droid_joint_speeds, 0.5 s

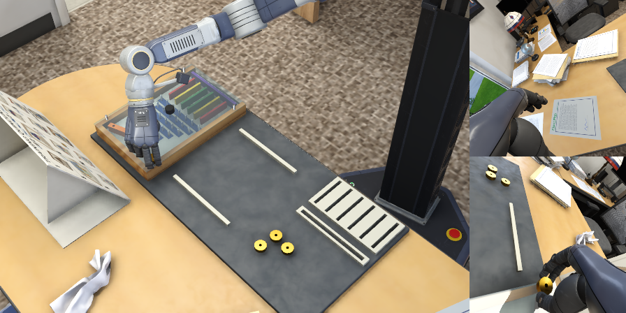R joints 66 55 -58 54 77 -74 -65, 525 -456 72, 0 0 -100, 78 62 0, 19, tips 15 29 124, 24 63 125, 6 64 125, -10 40 59, -21 40 53. L joints 74 82 -32 115 83 -115 29, 370 333 414, 0 0 -100, -100 0 0, 96, tips 15 12 123, 21 -106 124, 4 -106 125, -13 -107 122, -28 -104 102. Torso joints 555. Base. Camera 1179 297 1189, -52 -40 -76, -58 82 -4

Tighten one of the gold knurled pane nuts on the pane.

[0.18, -0.44, -0.16, 0.86, -1.57, 0.29, 2.51, 0.95, 0.000, 0.000, 0.000, 0.000, 0.000, 0.000, 0.000, -0.003, 0.001, -0.002, 0.001, -0.003, -0.001, 0.002, -0.001, 0.00, 0.00, 0.00, -0.01, 0.00, 0.00, 0.00, 0.00, 0.000, 0.000, 0.000, 0.000, 0.000, 0.000, 0.000, 0.000, 0.000, 0.000, 0.000, 0.000, 0.000, 0.000, 0.000, -0.002, 0.000, 0.000, 0.000]
